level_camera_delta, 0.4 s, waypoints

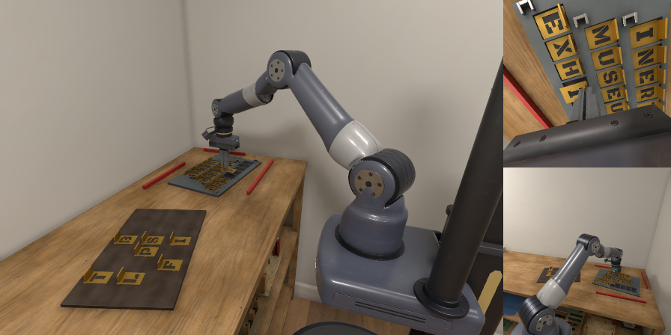R -103 413 1015, 0 100 0, -90 0 45, 2. Base. Camera 468, 0 39 92, 100 -1 0

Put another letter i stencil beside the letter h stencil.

R500502500500500500498
